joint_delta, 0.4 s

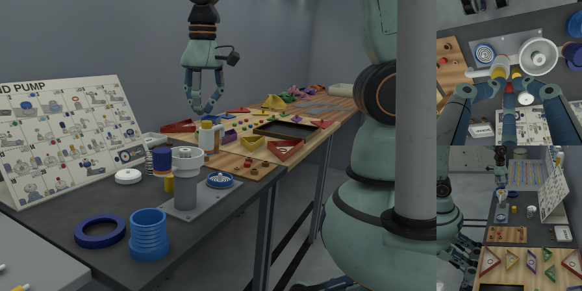R joints -21 -2 119 -5 53 -26, 330 121 233, 0 -1 -100, 65 76 -1, 11, tips 0 -13 147, 11 6 147, -13 7 146. Torso joints 213. Base. Camera -79 701 376, 50 -81 -31, -84 -54 4

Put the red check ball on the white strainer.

R419574494485440544489t500507497i492494495m508496496 B500500500
